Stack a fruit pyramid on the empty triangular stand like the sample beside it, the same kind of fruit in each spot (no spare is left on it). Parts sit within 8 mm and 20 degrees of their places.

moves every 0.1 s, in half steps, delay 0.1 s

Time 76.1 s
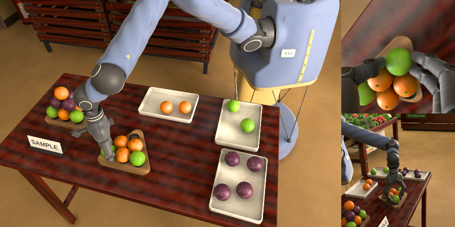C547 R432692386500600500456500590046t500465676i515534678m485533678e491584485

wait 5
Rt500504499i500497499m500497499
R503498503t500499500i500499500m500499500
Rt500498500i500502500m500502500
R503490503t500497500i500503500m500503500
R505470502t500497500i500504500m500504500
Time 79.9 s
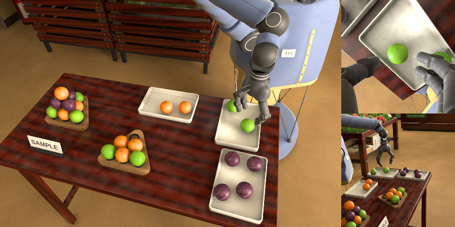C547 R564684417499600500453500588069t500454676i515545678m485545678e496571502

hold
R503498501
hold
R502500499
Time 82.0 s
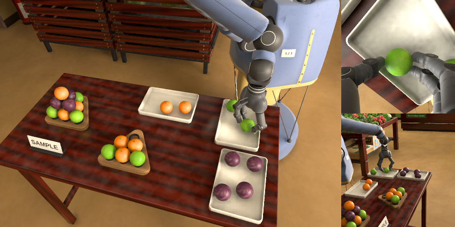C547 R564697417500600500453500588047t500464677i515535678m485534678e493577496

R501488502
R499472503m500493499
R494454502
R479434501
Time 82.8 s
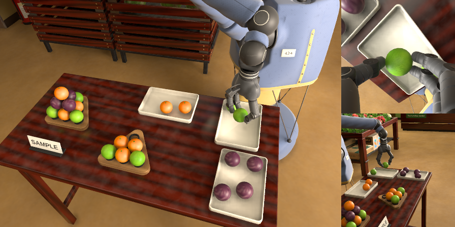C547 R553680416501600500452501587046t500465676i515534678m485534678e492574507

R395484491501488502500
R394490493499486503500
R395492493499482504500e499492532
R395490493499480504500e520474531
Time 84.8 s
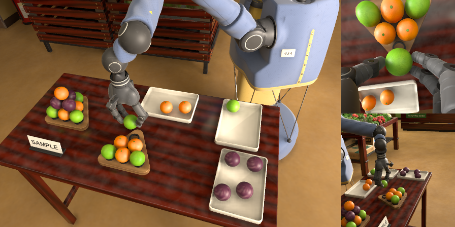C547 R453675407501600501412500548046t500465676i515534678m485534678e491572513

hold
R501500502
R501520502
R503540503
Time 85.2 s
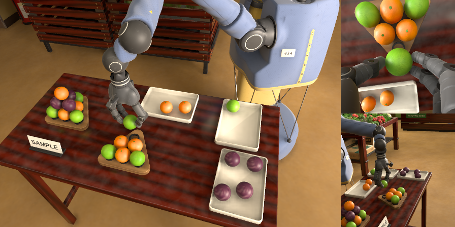C547 R453676407500600500413500548046t500465676i515534678m485534678e491573514

R501550504e464538496
R501550502e466538495
R502544499
R502534499
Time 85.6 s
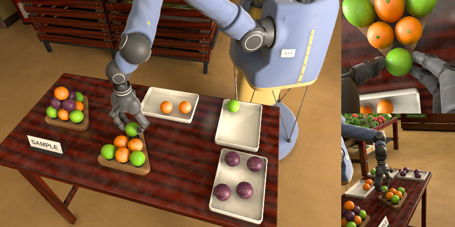C547 R453687407500600500413500548046t500465676i515534678m485534678e485578514

R502524499
R503516501
R503506501
hold
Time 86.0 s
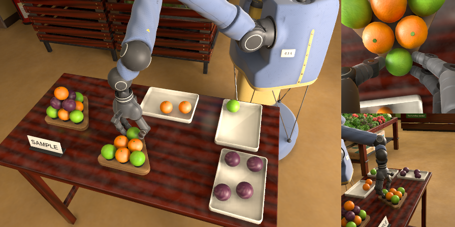C547 R453693406500600500412500548046t500465676i515534678m485534678e482581513

hold
R501500502t500506499i500495499m500495499
Rt500502500i500498500m500498500
Rt500499500i500501500m500501500
R503494503t500498500i500502500m500502500
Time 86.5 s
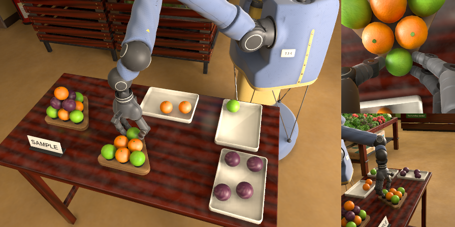C547 R453693406500600500413500548047t500465676i515534678m485534678e482582513

R504476501t500497500i500503500m500503500
R511452496t500496500i500504500m500504500
R529434481t500491500i500509500m500510500
R551432465m500508500
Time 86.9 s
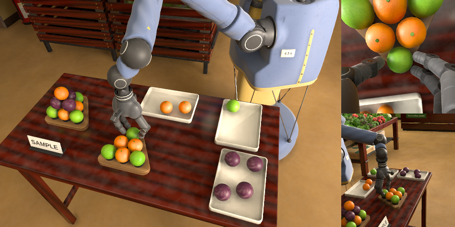C547 R454689406500600500413500549053t500462677i515538678m485537679e484579513

R572450447
R585474435500502500500i500502500
R590492432499504498500
R590498432499506498500t500499500
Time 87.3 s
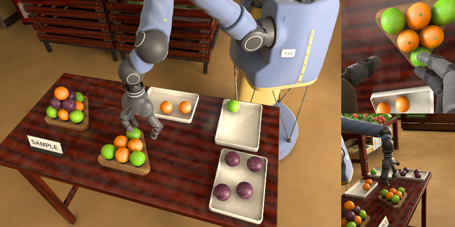C547 R468679395499600500413499549068t500454677i515545678m485544679e493573505

R591498433499506498500
R593498433497506499500e519510436
R593498433497506499500e521512435
R591500433497506499500e523514432
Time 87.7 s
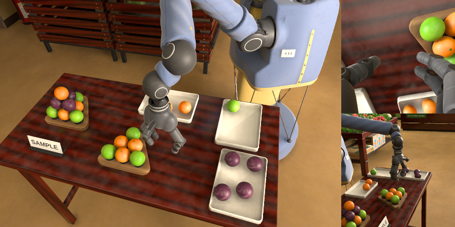C547 R487679380499600501415499553069t500454677i515545678m485545679e499573492

R590500432499506498500e513528429
R588498432499506498500e517530428
R588500432497506499500
R593498433497506499500
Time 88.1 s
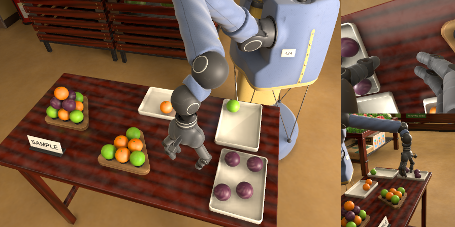C547 R506680365500600501417499556069t500454677i515545678m485545679e504576477

R592500435
R584504438499504498500
R565512451e523530441
R547516466e500540453
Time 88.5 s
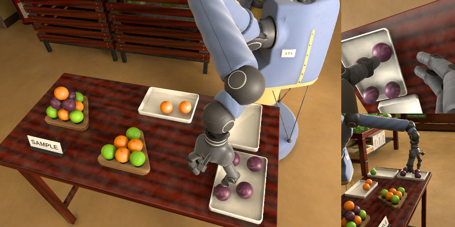C547 R524681351500600501420499559069t500454677i515545678m485545679e516577463

R522512486e491532474
Re493516487
R503494503498500501500
hold
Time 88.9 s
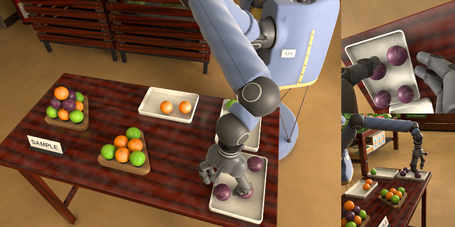C547 R530684346500600501420500560069t500454677i515545678m485545679e516582458

R503496501
hold
hold
R499494504
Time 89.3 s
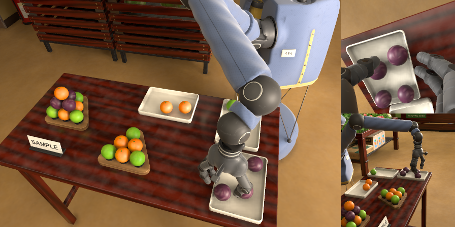C547 R531684346500600500420500560069t500454677i515545678m485545679e516581458

hold
hold
hold
R508514504t500504500i500496500m500495500
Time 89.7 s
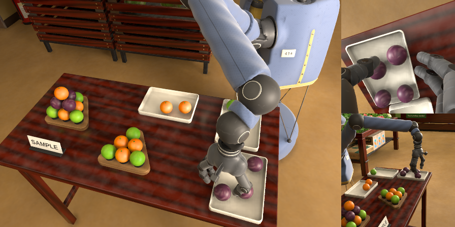C547 R530683346500600500420500560069t500454677i515545678m485545679e516581458

R510534505t500505500i500495500
R510546505t500505500i500495500m500495500
R507544502t500505500i500495500m500494500
R505536502t500505500i500495500m500494500
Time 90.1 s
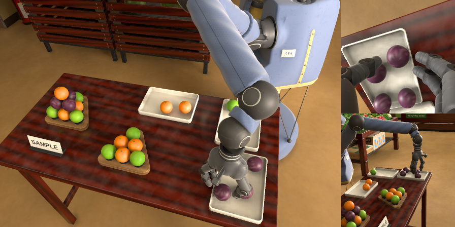C547 R532690347500600500420500560061t500458677i515541678m485540679e514584457

R501524504t500505500i500495500m500494500
R501510504t500505500i500494500m500494500
Rt500505500i500494500m500494500
Rt500500499i500494500m500499500
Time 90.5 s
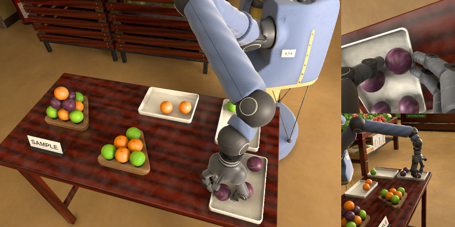C547 R532696347500600500420500560050t500463677i515536678m485534679e512586456

Rt500502499i500498499m500498499
Rt500506499i500497499m500496499
R501496502t500510498i500496498m500494498
Rm500494498
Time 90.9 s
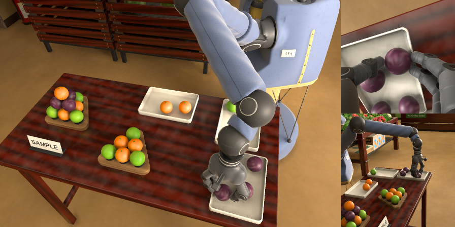C547 R532696347500600500420500560048t500463676i515533678m485533678e512586456

Ri500494498m500493498
Ri500494499
hold
hold
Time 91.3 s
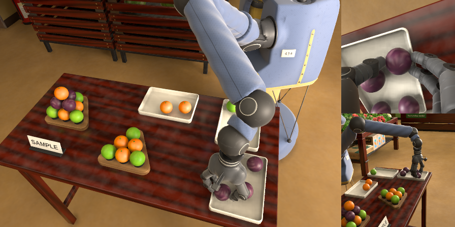C547 R532696347500600500420500560045t500465676i515533678m485532678e512586456

R501494502
R501488502
R501472504
R498452505e505492502
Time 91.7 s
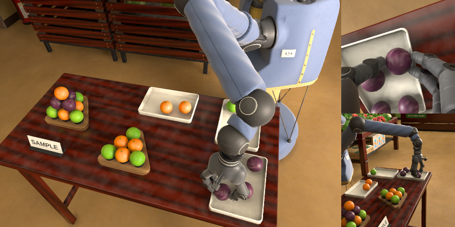C547 R532695347500600500420500560045t500465676i515533678m485532678e512586456

R483432512
R464424519
R443430531
R425444540
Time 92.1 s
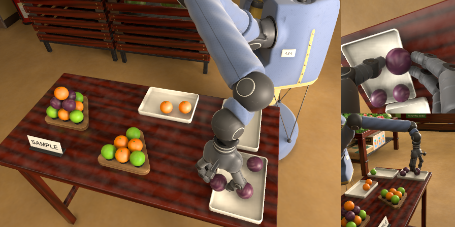C547 R527681349500600500420500560045t500465676i515533678m485532678e513581460

R412462544
R408474546
R409480548e465506534
R407480548
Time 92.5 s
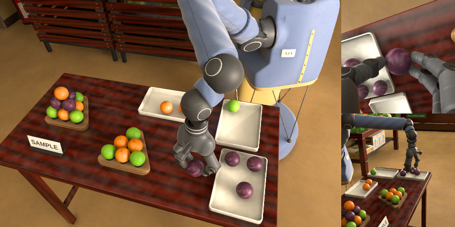C547 R508675358501600500420501560045t500465676i515533678m485532678e508578470

R407482548
R409480548e494484530
R409480548e499482528
R407478548
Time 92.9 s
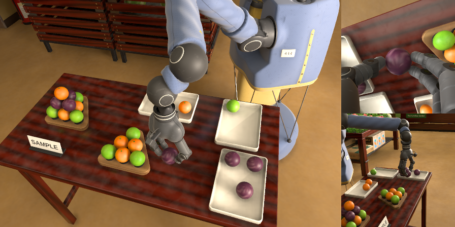C547 R488671368501600500420501560045t500465676i515533678m485532678e502577480

R405482549
R407482548
R411484547
R418486544
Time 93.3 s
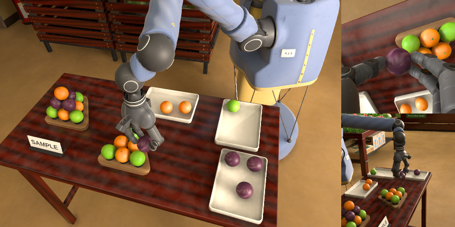C547 R467668378501600499420501560045t500465676i515533678m485532678e499575487

R434496534
R454506525
R478506514
R494498506
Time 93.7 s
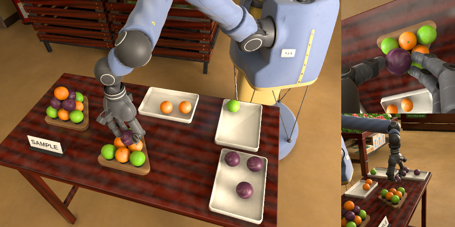C547 R454668384501600500420501560045t500465676i515533678m485532678e496576490

hold
R503496501501500502500
R503500501
R503518501
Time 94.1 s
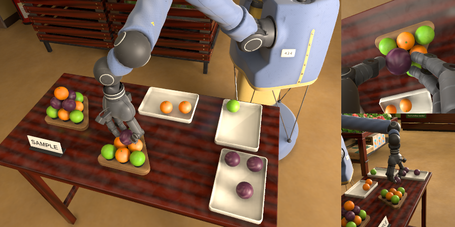C547 R454668384500600500420500560045t500465676i515533678m485532678e496576490

R503536501
R503542501
R503538501
R503526501
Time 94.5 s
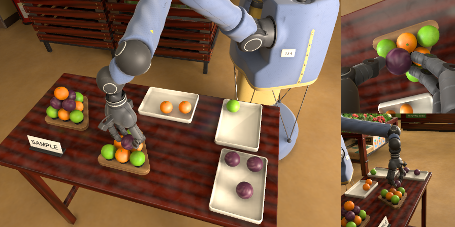C547 R454676384500600500420500560045t500465676i515533678m485532678e493578490

R503518503
R503508503
hold
hold
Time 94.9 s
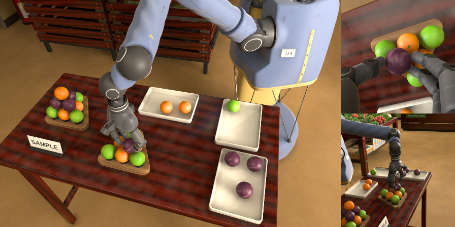C547 R454680384500600500420500560045t500465676i515533678m485532678e491580491

R501496502t500506499i500496499m500495499
R501498502t500502500i500499500m500498500
Rt500499500i500501500m500501500
R503492503t500498500i500502500m500502500
R505472502t500497500i500503500m500504500
R510454499t500496500i500504500m500504500
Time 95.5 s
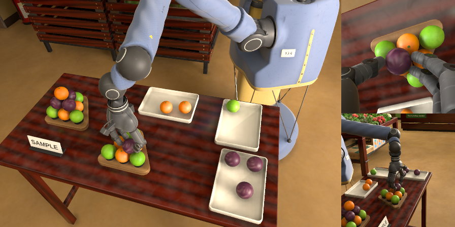C547 R454680384500600500420500560048t500463676i515534678m485533678e491581491

R533440490t500491500i500510500m500511500
R557440482
R580458474i500507500
R595484468500498500500
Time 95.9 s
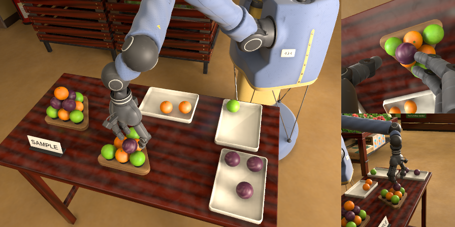C547 R460670382500600500420500560063t500456676i515542678m485542678e497575490

R600504466500496500500
R602510464499496498500
R602512464499494498500
R602510465499494498500e510510469
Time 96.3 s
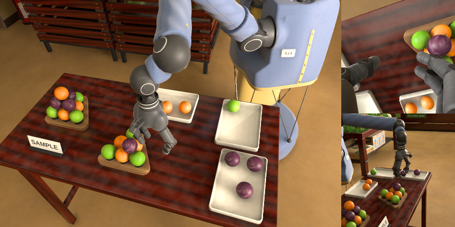C547 R481670374499600500419499558068t500454676i515544678m485545678e503572486

R602510465499494498500e511512466
R600512466499494498500
R600512464499492498500
R602512465497492499500
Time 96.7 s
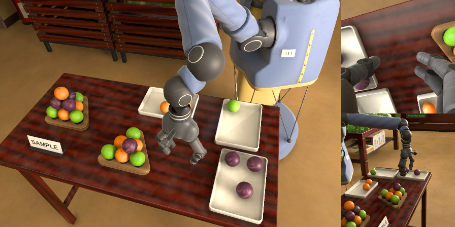C547 R502673366499600501416499554068t500454676i515545678m485545678e507573479

R602512465497492499500e519514457
R600512466499492498500e507528449
R600514464499494498500e512530445
R600514464499494498500e526520448
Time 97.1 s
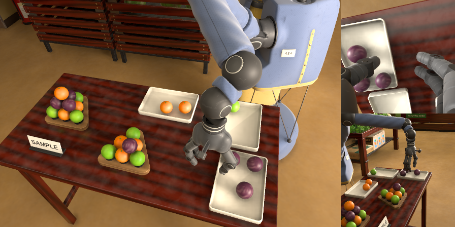C547 R523676358499600500413499549068t500454676i515545678m485545678e512574470

R599514467
R592514471499496498500
R570520477e512526457
R550522484497498499500e493538462
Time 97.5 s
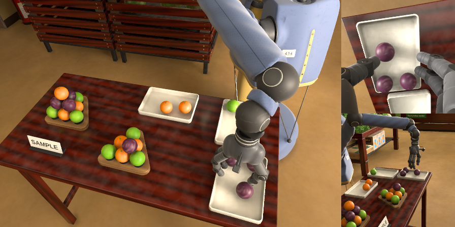C547 R544680351499600501411499546068t500454676i515545678m485545678e520576461

R523514492e487530475
R508502499e493516487
Re497508492
hold
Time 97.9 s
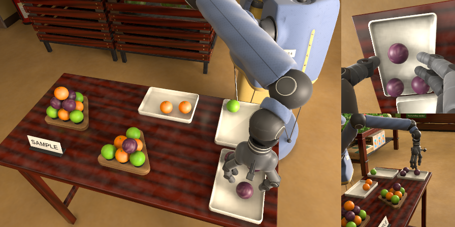C547 R550684348500600500411500546068t500454676i515545678m485545678e519580456

R501500502t500504500i500496500m500496500
R501516502t500505500i500495500m500495500
R501534502i500495500m500495500
R501544502t500505500i500495500m500495500
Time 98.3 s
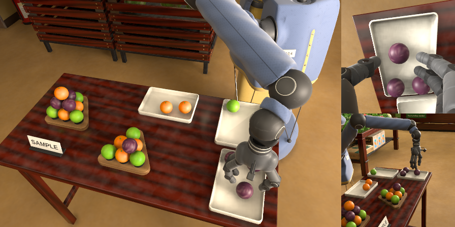C547 R550685348500600499411500545063t500456676i515542678m485542678e519581456

R500544500t500505500i500495500m500495500
R503534501500500500500t500505500i500495500m500495500
R501524504t500505500i500495500m500495500
R501512504t500505500i500495500m500495500
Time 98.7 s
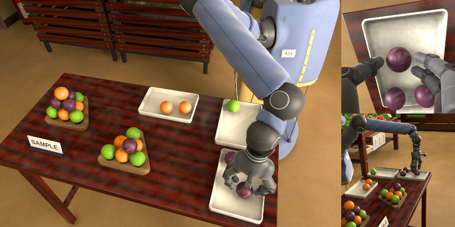C547 R550695348500600500411500546052t500462677i515537678m485537678e517585454

Rt500501500i500495500m500495500
Rt500501500i500499500m500499500
Rt500504499i500497499m500498499
Rt500508498i500496499m500496499
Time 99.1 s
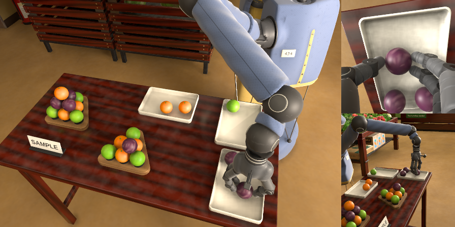C547 R550696348500600500411500546048t500463677i515534678m485533678e516586453

Rt500509498i500495499m500495499
Rt500509498i500494499m500495499
Rm500494499
R503494501i500493499
R503492501
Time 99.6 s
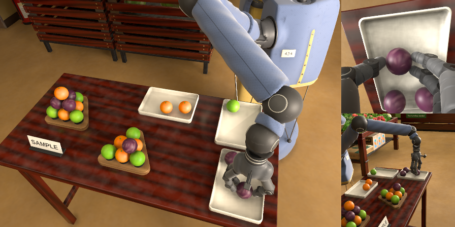C547 R550697348500600500411500545046t500466676i515534678m485533678e516586453

R501480502
R498462505e503496501
R489442510
R474424516
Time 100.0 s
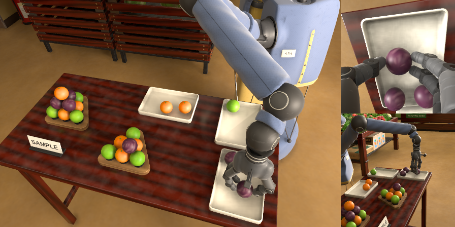C547 R550693348500600500411500545045t500466676i515533678m485533678e516585454

R454420527
R433434539500498500500
R417454547
R407468548501498502500e459498545
